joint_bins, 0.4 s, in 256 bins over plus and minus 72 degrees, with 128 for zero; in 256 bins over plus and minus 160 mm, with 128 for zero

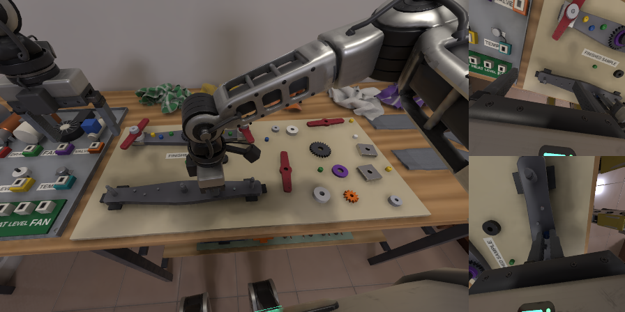R joints 99 14 -110 109 -87 70 3, 347 -3 888, 0 0 -100, -100 1 0, 12. L joints 97 53 -86 100 -84 99 -132, 449 250 1015, 0 0 -100, 0 -100 0, 110. Torso joints 400. Base. Head -10 49. Camera 115 -13 1269, 64 -11 -76, -17 -99 0

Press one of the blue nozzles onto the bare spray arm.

129 127 125 128 127 126 136 0 128 128 128 128 128 128 128 255 127 128 128 128 128 128
